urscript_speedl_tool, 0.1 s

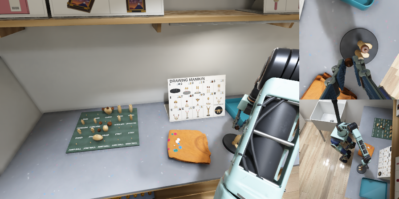R 488 570 471, 0 100 0, 72 0 -69, 19. Base. Head 3 39. Camera 1492, 0 63 78, 100 0 0

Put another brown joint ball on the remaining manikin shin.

speedl(in_tool([-0.033, 0.054, 0.016, 0.00, 0.00, 0.00]), a=5)
rq_move(255)
set_base([0.000, 0.000, 0.00])
set_head([0.00, 0.00])
